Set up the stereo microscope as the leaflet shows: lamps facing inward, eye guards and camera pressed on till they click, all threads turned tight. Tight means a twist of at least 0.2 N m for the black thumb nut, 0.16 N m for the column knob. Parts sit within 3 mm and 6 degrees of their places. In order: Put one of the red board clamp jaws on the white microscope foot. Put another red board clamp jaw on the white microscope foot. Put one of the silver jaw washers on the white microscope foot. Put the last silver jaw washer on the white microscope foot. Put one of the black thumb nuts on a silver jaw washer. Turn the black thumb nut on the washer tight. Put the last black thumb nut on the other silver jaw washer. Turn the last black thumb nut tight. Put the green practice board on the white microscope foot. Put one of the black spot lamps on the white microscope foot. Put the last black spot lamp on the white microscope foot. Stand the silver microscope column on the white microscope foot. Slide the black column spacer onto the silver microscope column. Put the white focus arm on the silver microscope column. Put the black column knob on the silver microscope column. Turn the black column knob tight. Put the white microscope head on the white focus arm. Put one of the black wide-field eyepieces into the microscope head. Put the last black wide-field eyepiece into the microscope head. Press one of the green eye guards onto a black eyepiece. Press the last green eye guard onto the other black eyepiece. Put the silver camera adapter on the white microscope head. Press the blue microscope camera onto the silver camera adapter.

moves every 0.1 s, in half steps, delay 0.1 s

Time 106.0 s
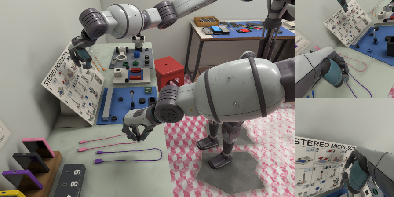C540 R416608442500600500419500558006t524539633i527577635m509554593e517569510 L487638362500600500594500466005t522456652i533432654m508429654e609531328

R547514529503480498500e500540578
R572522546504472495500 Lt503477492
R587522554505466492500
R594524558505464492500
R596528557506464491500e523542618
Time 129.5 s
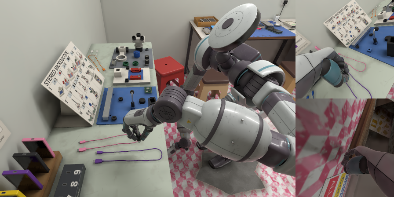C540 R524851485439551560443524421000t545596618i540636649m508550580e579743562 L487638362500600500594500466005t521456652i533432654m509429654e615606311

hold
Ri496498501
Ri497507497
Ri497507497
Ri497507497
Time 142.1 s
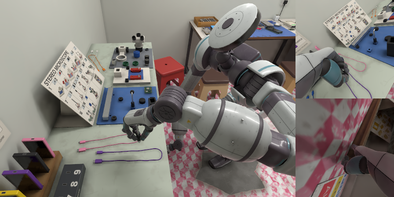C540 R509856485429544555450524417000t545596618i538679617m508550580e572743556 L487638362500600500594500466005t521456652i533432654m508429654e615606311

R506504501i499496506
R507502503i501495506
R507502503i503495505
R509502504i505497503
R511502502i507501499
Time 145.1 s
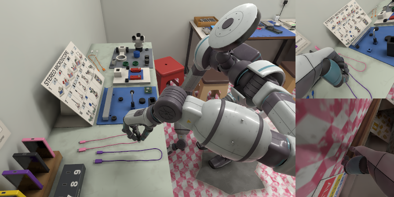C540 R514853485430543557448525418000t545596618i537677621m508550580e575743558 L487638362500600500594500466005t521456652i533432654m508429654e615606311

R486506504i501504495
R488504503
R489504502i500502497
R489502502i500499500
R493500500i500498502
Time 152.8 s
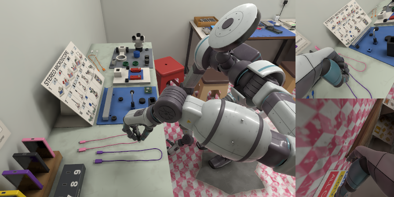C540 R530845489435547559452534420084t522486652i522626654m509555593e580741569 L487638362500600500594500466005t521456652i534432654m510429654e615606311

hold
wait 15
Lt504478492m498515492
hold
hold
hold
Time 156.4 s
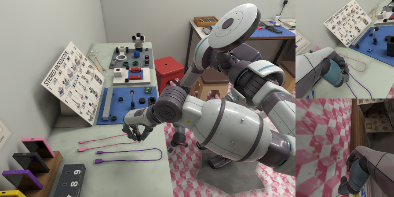C540 R528850471465586537450516415027t524527634i524594639m509555593e573738571 L487638362500600500594500466005t522456652i534432654m509429654e615606311

R492506477479504482500t500504500i501490499
R492508477479506482500i501490500
R494508475480506484500t501502500i501495500
R494508475480506484500t500503500
R494506475479506482500t500501498i501495498m500500499
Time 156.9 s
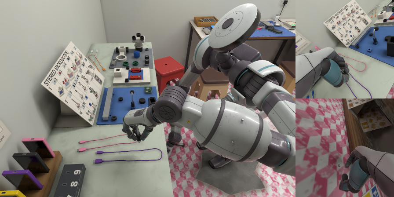C540 R527853464481596522447509415012t524535634i526580636m509555593e570738571 L487638362500600500594500466005t522456652i534432654m509429654e615606311

R492508477479506482500t500497500i500498500m500499500
R493510478479506482500t500501500i500498500
R495512477480506484500t500501500i500499500
R494518483485504488500t500509497i501492497m500500497
R497522488490502492500t500501500i500500501m500501500e489502486
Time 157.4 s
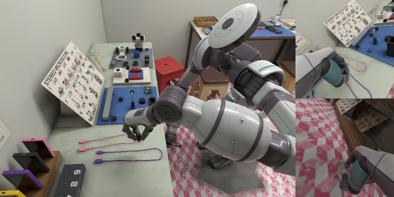C540 R526855457496600505443502418008t524537633i526577635m509554593e567737569 L487638362500600500594500466005t522456652i534432654m509429654e615606311

R500522496t500502500i500499500e494502487
R500520500t500498502i499504502e501504490
R500512500m500500501e503504493
hold
R500500500i500501500
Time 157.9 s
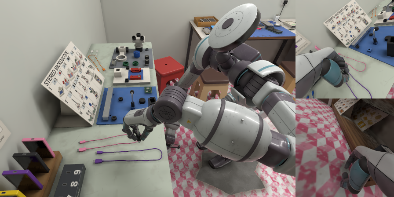C540 R526860456500600501443501418006t524539633i526576635m509555593e566738566 L487638362500600500594500466005t522456652i534432654m509429654e615606311

hold
R498502501
R493508504
R488516508
R487520509
R490520506
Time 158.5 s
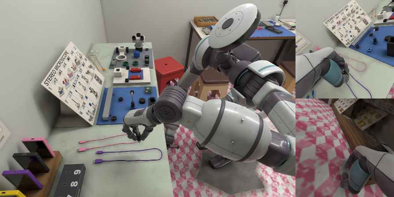C540 R524863457500600501443501418007t524539634i526577635m509554593e565739565 L487638362500600500594500466005t522456652i534432654m509429654e615606311

R494518506
R499516503
R500510500
hold
hold
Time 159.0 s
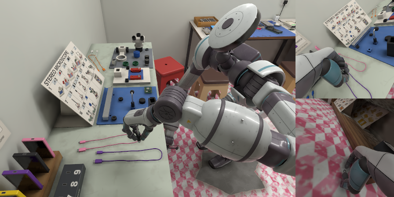C540 R523866457500600501443501418007t524539634i527577635m509554593e565739562 L487638362500600500594500466005t522456652i534432654m509429654e615606311

Rt500504500i500497501
Rt500506500i500496501
Ri501495500
Rt500504500i501494500
Rt500503500i501495500
R501502502t500503499i500495500
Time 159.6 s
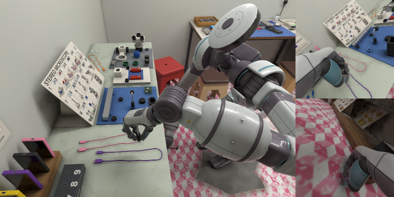C540 R523866457500600501443501418000t524545634i527571635m509554593e565739562 L487638362500600500594500466005t522456652i534432654m509429654e615606311

Rt500500499i500499499 Lt501478492
Rt500502498i500497498m500500497
Rm500499496
Rt501504498i501496499 Lt501481493i497510496m499513492
Rm500500496 Lt500485495i498508497m499511494
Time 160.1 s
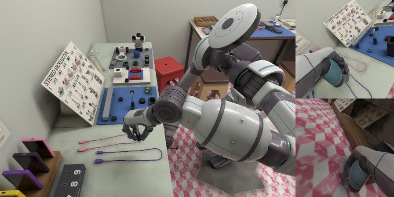C540 R523866457500600501443501418000t524544633i527570635m509554590e566739563 L487638362500600500594500466005t521456652i534432654m509429654e615606311

Rm500500496
Rt500504498m500500496
Rm500500496
hold
Rm500501497
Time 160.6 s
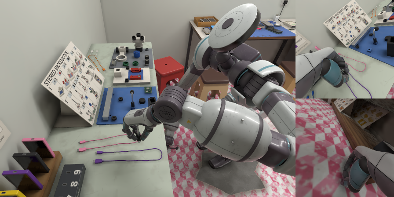C540 R523866457500600501443501418000t524544633i528570636m509554584e565739563 L487638362500600500594500466006t521456652i534432654m508429653e615606311

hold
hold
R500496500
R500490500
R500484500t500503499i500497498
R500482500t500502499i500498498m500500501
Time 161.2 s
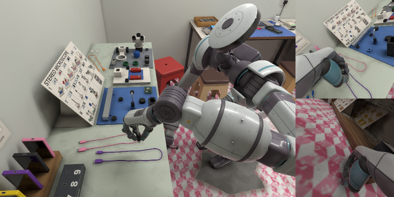C540 R523865457500600501443501418000t524544633i528570636m509555582e565739563 L487638362500600500594500466006t521456652i534432654m508429653e615606311

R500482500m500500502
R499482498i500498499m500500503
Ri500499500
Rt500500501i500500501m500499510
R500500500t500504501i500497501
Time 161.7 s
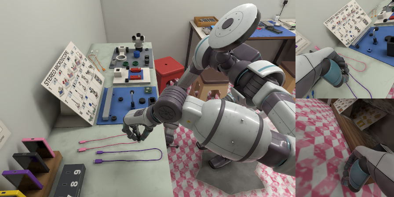C540 R523861457500600501443501418000t524546632i528567634m509555585e565738566 L487638362500600500594500466006t521456652i534432654m508429653e615606311

hold
Rt500498500i500504500
R506502498t500493500i499509500m500501500
R511504495t500491501i499510500
R515506493t500494500
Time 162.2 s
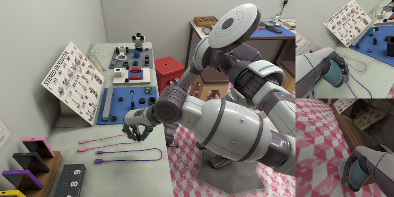C540 R523861457500600501443501418000t524546633i527571635m509554593e565738566 L487638362500600500594500466006t521456652i534432654m508429653e615606311

R513504491
R515504493
R515504493
R513506494
R513506494
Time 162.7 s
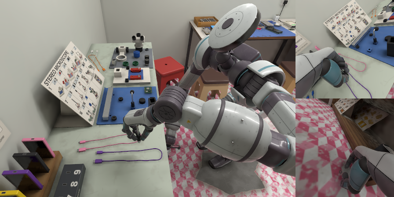C540 R527862455500600501443501418006t524540633i527577636m509555593e568740564 L487638362500600500594500466006t521456652i534432654m508429653e615606311

R510510496
R505512497
R501514497
R500514500
R500510500e500502493
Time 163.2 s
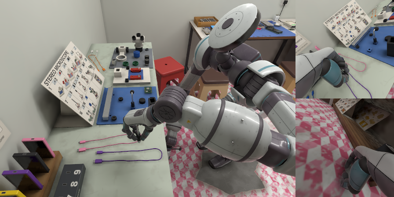C540 R529866454500600501443501418006t524540633i527577636m509555593e570741562 L487638362500600500594500466006t521456652i534432654m508429653e615606311

Re499500498
hold
hold
Rt500505500i500497500
R500502500t500507500i500495500
R500504500
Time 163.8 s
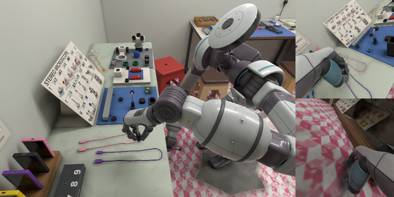C540 R529866454500600501443501418004t524541634i527576635m509555593e570741561 L487638362500600500594500466006t521456652i534432654m508429653e615606311

Rt500504500i501495501
Rt500503500i501496501 Li498509497m500510495
Rt500498499i500500501
Rt500501498i500499498m500500498
Ri500498498m500499496
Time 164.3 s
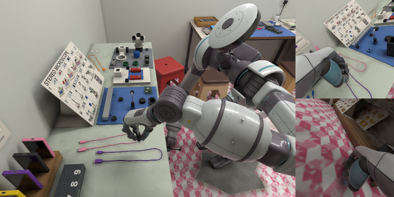C540 R529866454500600501443500418000t524546634i527571636m509555593e570741561 L487638362500600500594500466006t521457652i534432654m509429653e615606311

Rt500503499i500497499
Rm500500496
Rm500500496
R501502502m500500496
Rm500500497
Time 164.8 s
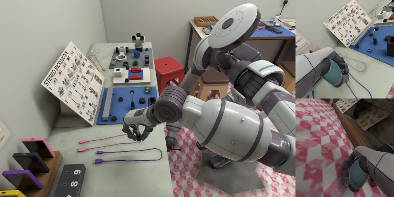C540 R529866454500600501443501418000t524546633i527571635m509554587e570741561 L487638362500600500594500466006t521457652i534432654m509429654e615606311

Rm500501497
hold
R501500502
R501498502
R500496500
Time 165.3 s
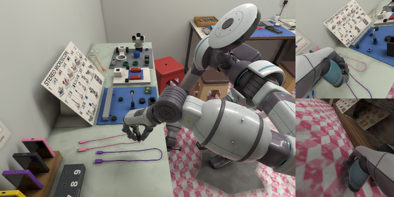C540 R529866454500600501443501418000t524546633i527571635m509555583e570741561 L487638362500600500594500466006t521457652i534432654m509429654e615606311

R500494500m500500501
R500492500t501502499
R500490500m500500502
R499486498
R499488498
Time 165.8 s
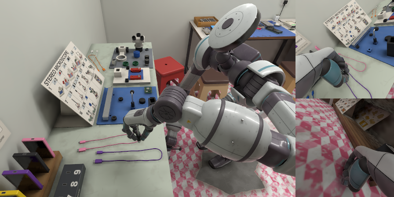C540 R529865454500600501443501418000t524546633i527571635m509555584e570741563 L487638362500600500594500466006t521457652i534432654m509429654e615606311

R499492498
hold
R500500500
hold
R501500502
R505498511503500501500
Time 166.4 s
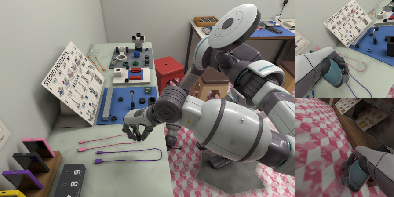C540 R529863454500600501443501418000t524546633i527571635m509555585e570740564 L487638362500600500594500466006t521457652i534432654m509429654e615606311

R508496523507500503500e502494518
R510494534509500504500
R514494541511500502500
R518494543511500502500
R516492544511500502500
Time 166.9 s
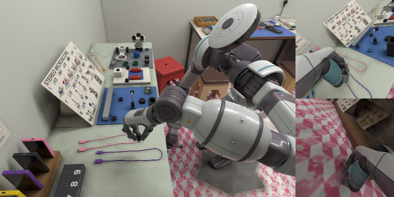C540 R531862461498600507443505418000t524546633i527571635m509555585e571739569 L487638362500600500594500466006t521457652i534432654m509429654e615606311

R513492546514500503500
R515494542514500503500
R516494544512500504500
R514492544511500502500
R515492545513500501500e502488525
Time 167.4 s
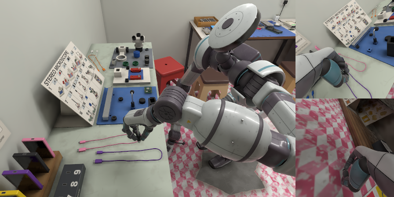C540 R535860473495598518442512419000t524546633i527571635m509555585e574736576 L487638362500600500594500466006t521457652i534432654m509429654e615606311

R515494545514500503500e502488525
R515494542512500504500
R516494544512500504500
R515494545514500503500
R516494544513500501500
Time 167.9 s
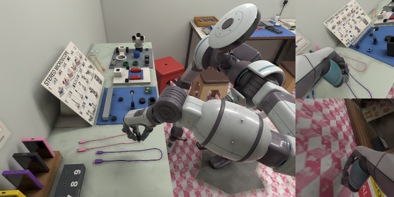C540 R540857487492595530442520421000t524546633i527571635m509555585e577733584 L487638362500600500594500466006t521457652i534432654m509429654e615606311

R515494542511500502500
R515494545512498504500 Lt502484495i497509496
R516494544514500503500e503488519
R515492542514500503500
R512494537511500502500t499502500
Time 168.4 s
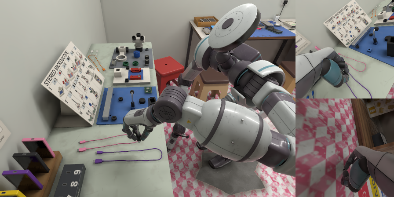C540 R544855499490591540441527423000t524546633i527571635m509555585e578730590 L487638362500600500594500466006t521457652i533432654m509429653e615606311

R512496533508500502500
R508496523508500502500
R507498519 Lt502482494i498510496
R505500511503500501500
R503500508503500501500 Lt502481494
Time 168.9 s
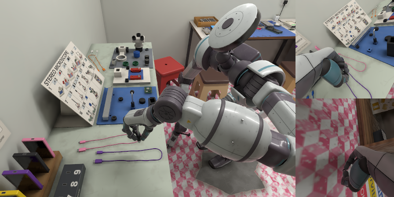C540 R546854506488588545441531425000t523546634i527571635m509555585e580729592 L487638362500600500594500466006t521457652i533432654m509429653e615606311

Li498511496m499511495
Lt502480493
hold
Lm500512494
hold
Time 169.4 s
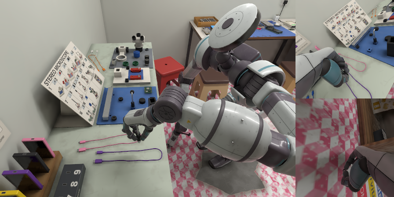C540 R546854507488588547441531426000t523546634i527571635m509555585e580728593 L487638362500600500594500466005t521456652i534432654m508429654e615606311

R496504500493500497500
R492508503486500497500
R490510504483500496500t501502499
R494510502483500496500m500499501
R491510501483500496500
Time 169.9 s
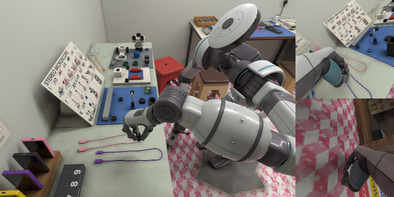C540 R545856507490592539442526423000t524546634i527571635m509555585e580727595 L487638362500600500594500466006t521456652i534432654m509429654e615606311

R490512504483500496500m500500502
R492512505482500495500
R493512504482502495500
R492512503483502496500
R492512503483500496500
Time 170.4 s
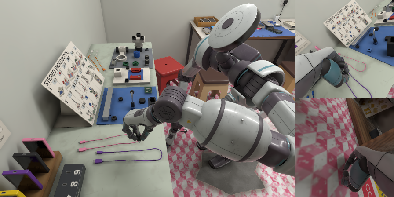C540 R543859507494596526442518420000t524546634i527571635m509555587e579725598 L487638362500600500594500466006t521456652i534432654m509429654e615606311

R492510503483500496500e495494508
R492510503483500496500e497496507
R492512503483500496500e505498504
R493512504482500495500e510500501
R490512504482500495500
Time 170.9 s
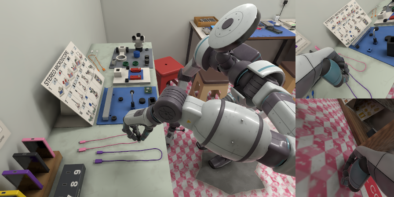C540 R541862507497599511442508419000t524546634i527571635m509555587e580724599 L487638362500600500594500466006t521456652i534432654m509429654e615607311

R492512503485500495500
R496506500492500498500
R498502501496500500500
R500500500
hold
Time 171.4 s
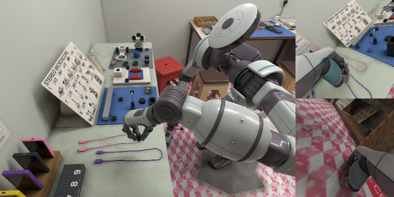C540 R540864507500600501443501418000t524546634i527571635m509555587e582724599 L487638362500600500594500466006t521456652i534432654m509429654e615606311

hold
R500504500
R500508500
R500510500
R501508502
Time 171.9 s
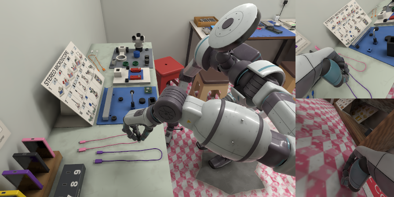C540 R540865507500600501443500418000t524546634i527571635m509555587e582725598 L487638362500600500594500466006t521456652i534432654m509429654e615606311

R500504500
hold
R500500500
hold
Rt500501499i500499500
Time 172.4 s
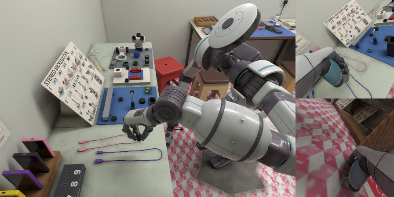C540 R540866507500600501443500418000t524546634i527571635m509555587e583726597 L487638362500600500594500466006t521456652i534432654m509429654e615606311

hold
Rt500499500i500501500
hold
Rt500498500i500502500
Rt500496500i499504500m500500502
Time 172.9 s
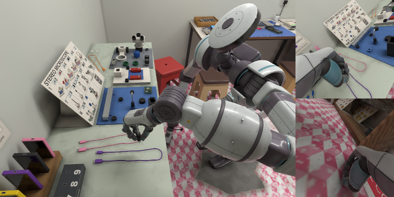C540 R540866507500600501443500418000t524546634i527571635m509555587e583726597 L487638362500600500594500466006t521456652i534432654m509429654e615606311

Rt500494500i499505500
Ri499505500m500500503
Rm500500503 Lt503480493i497511495
Rm500500503
hold
